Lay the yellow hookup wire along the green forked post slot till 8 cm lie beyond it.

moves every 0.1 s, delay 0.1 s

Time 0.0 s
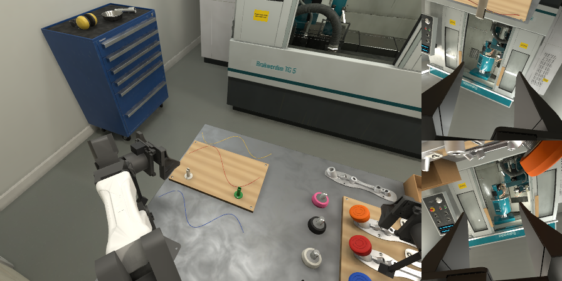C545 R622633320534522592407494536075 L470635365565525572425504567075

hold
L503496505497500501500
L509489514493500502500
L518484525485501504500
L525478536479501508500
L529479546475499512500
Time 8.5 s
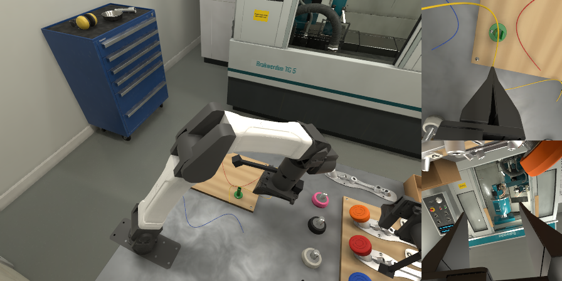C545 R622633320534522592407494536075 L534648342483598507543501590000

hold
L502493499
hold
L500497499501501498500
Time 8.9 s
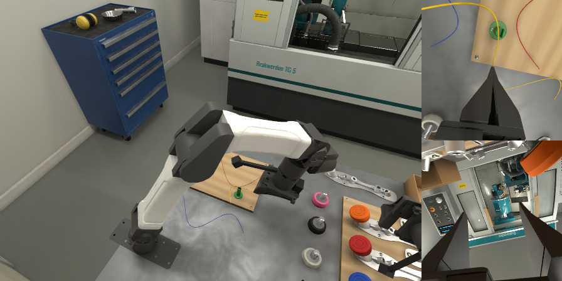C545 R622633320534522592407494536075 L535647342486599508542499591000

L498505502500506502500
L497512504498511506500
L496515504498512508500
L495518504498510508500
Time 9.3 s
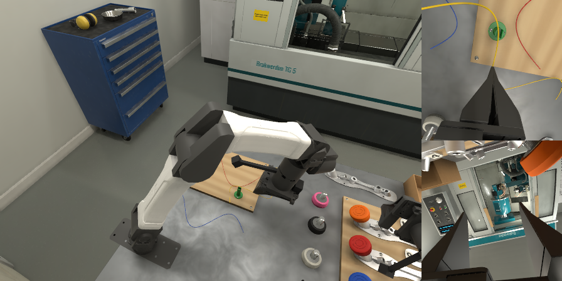C545 R622633320534522592407494536075 L535648342485599507546500589000

L494521503498506509500
L493520502499504509500
L492521502499503509500
L492522502499503509500
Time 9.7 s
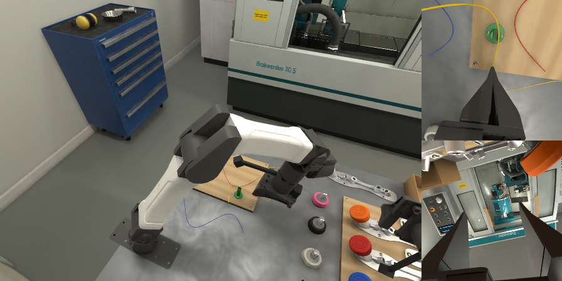C545 R622633320534522592407494536075 L535652343480598506550505586000

L493518502
hold
hold
hold
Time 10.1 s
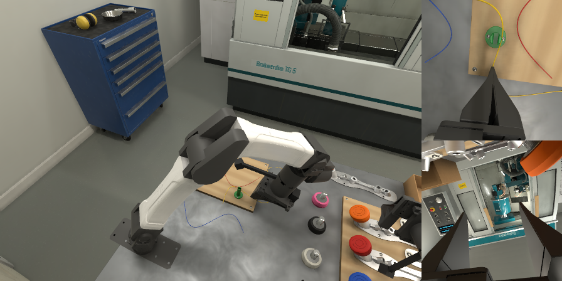C545 R622633320534522592407494536075 L534655343476597505551508586000

hold
hold
hold
hold
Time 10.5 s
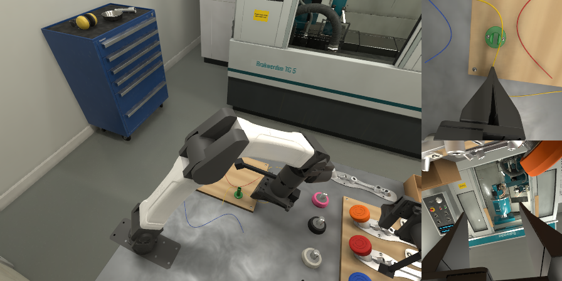C545 R622633320534522592407494536075 L534655343476597505551508585000

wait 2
L497497500500500502500
L497487498
L497479497500499501500
L498471497501499499500
L499470495
L499470493501499497500
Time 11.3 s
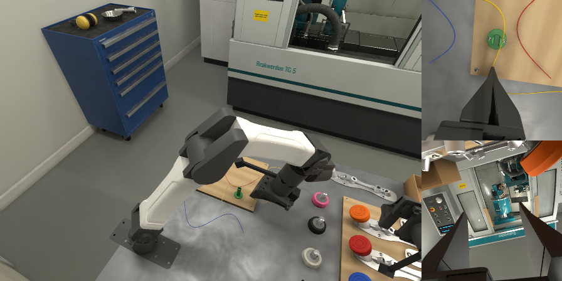C545 R622633320534522592407494536075 L533653342474596505551509585000

L500474492501499496500
hold
hold
hold
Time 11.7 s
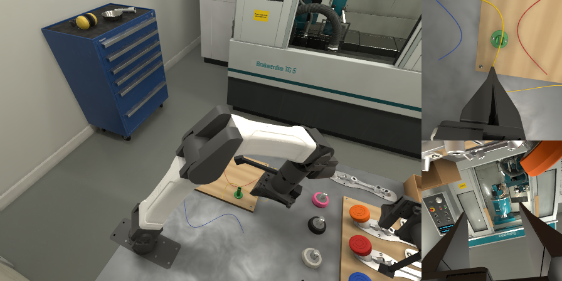C545 R622633320534522592407494536075 L533648341475597505551508586000

hold
hold
hold
hold
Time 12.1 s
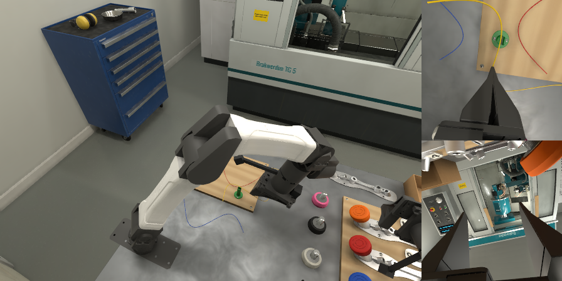C545 R622633320534522592407494536075 L532648341475597506550508586000

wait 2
L502499499500504500500
L502506500499508503500
L502510500498511504500
L502512500498512504500
hold
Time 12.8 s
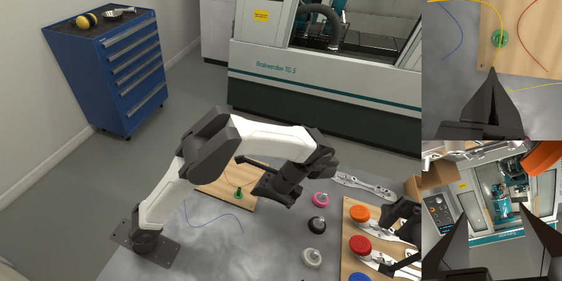C545 R622633320534522592407494536075 L533648341475597506554509584000

L501510500499507504500
hold
hold
hold
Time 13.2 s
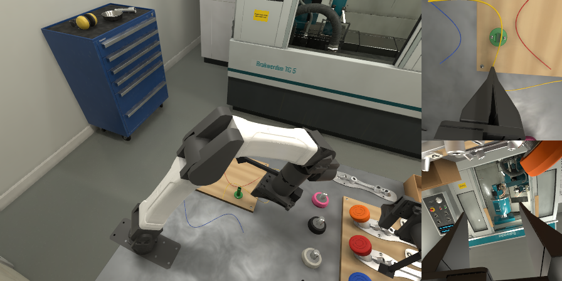C545 R622633320534522592407494536075 L533649341474596506558511581000

hold
L499506499502498502500
L498507499503495502500
L497510499503494503500
L496513499502496504500
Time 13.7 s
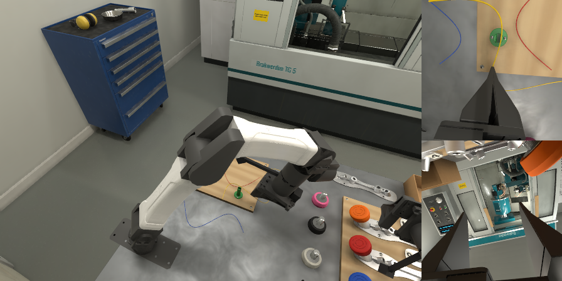C545 R622633320534522592407494536075 L533649341473596506557511581000

L496516500501498505500
L497518500500499506500
L496518500500500506500
L497517500500501506500
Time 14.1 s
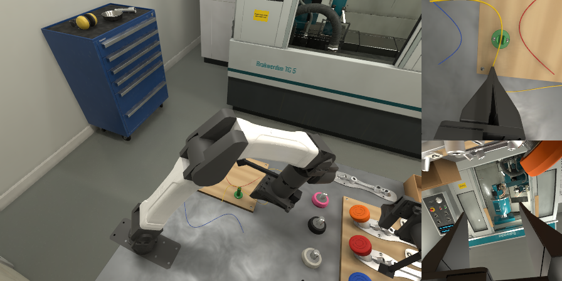C545 R622633320534522592407494536075 L532652341471595505555512583000

hold
L498510501
hold
hold
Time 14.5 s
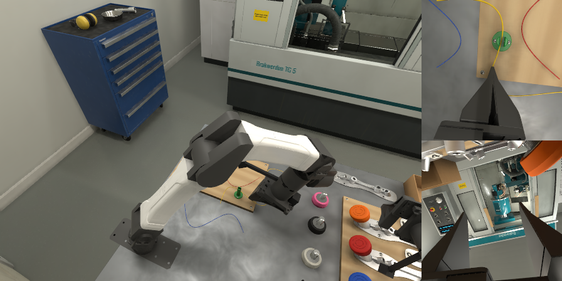C545 R622633320534522592407494536075 L532654341468595505554514583000

L499507501501501502516
hold
hold
hold
L498504501
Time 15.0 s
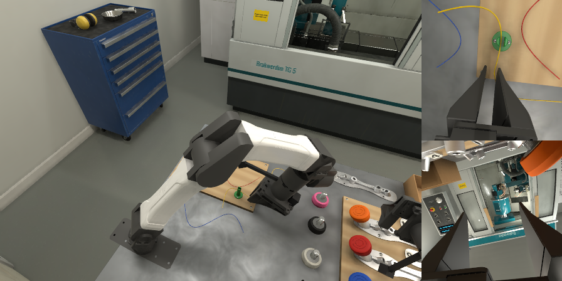C545 R622633320534522592407494536075 L532654341468595505554514583016

L494492500502500500500
L490478499504500498500
L490463498503498491500
L492449498501496483500
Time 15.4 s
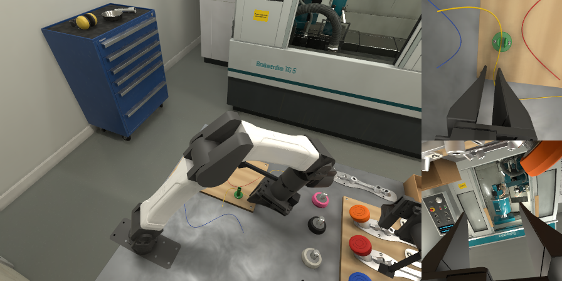C545 R622633320534522592407494536075 L531654341467594505554515583016

L497441497499494477500
L498443495496493475500
L495453495493493477500
L489464498491493481500
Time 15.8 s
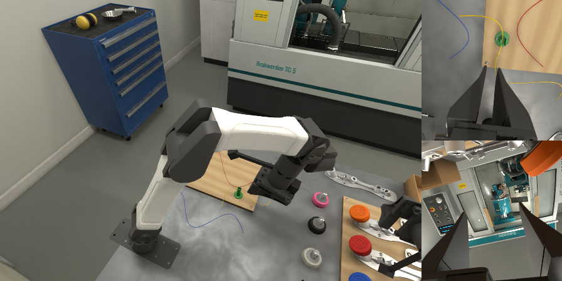C545 R622633320534522592407494536075 L530639340485599506553503584016

L481473502489494483500
L474480505489495484507
L468485507490496483500
L465489508491496481513
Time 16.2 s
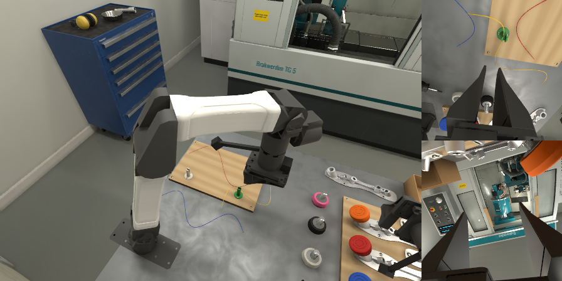C545 R622633320534522592407494536075 L526629341503600498547500588023

L466493508492497478500
L469495509493497477513
L472497510493497476500
L474497511494498475513
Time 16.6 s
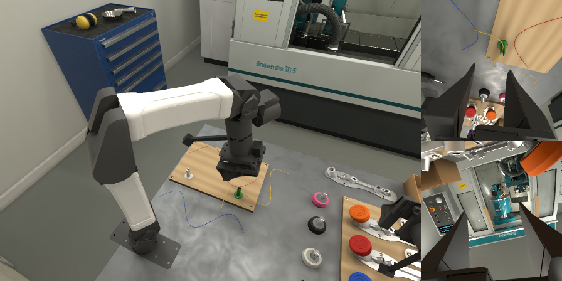C545 R622633320534522592407494536075 L512626345519598492540500592049

L475498510494498476500
L475498507493499477513
L477498501492500479500
L480499497492501483500
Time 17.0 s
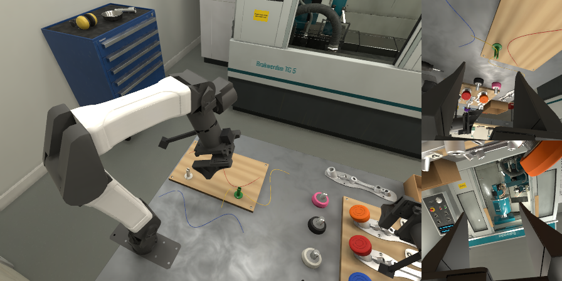C545 R622633320534522592407494536075 L502626349539592490531497595075

L487499492493503487500
hold
hold
L501500491
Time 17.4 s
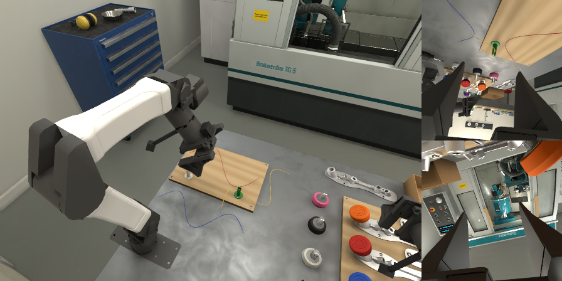C545 R622633320534522592407494536075 L496625350550585487528498596075

hold
L499501494
hold
hold
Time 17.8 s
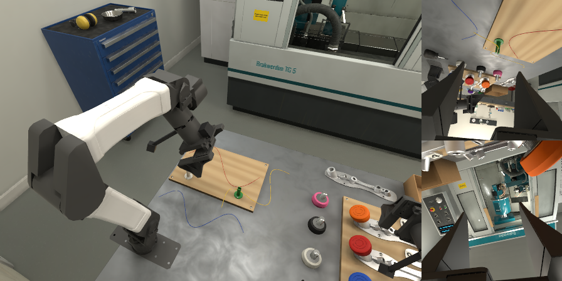C545 R622633320534522592407494536075 L497625349552584485531498595075

hold
hold
hold
hold
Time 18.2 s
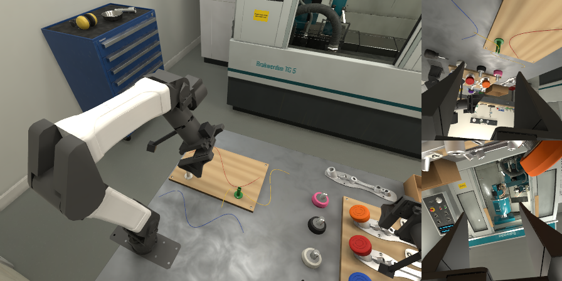C545 R622633320534522592407494536075 L497625349552584484531498595075

hold
hold
hold
hold
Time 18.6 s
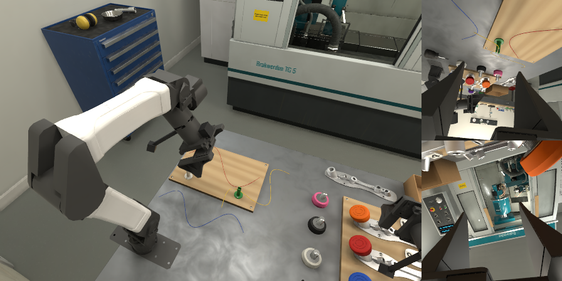C545 R622633320534522592407494536075 L497625349552584484531498595075

done
